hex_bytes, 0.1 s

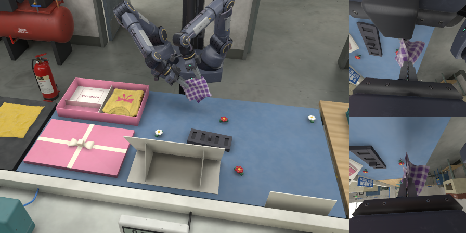R 68 1026 1328, 78 61 -14, 18 0 98, 3. L 128 970 1337, 42 91 -7, 17 0 99, 2. Base. Camera 1213, 0 69 73, 100 0 0

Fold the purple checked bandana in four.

82E81A7B37FB872807FEC8318037F07FE88D800FFF800800800
